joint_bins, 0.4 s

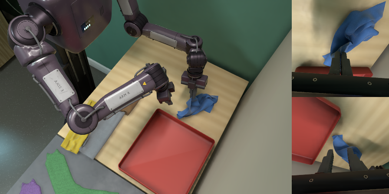R joints 57 20 -78 95 -69 -42 113, 467 39 951, 30 21 -93, -57 82 0, 30. L joints 14 1 6 82 -62 -75 -26, 539 151 883, 23 -22 -95, 97 15 20, 2. Torso joints 857. Base. Camera 656 -490 1957, -24 42 -88, 84 54 2

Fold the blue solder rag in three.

128 128 128 128 128 128 128 70 133 144 112 134 138 151 111 1 128 128 128 128
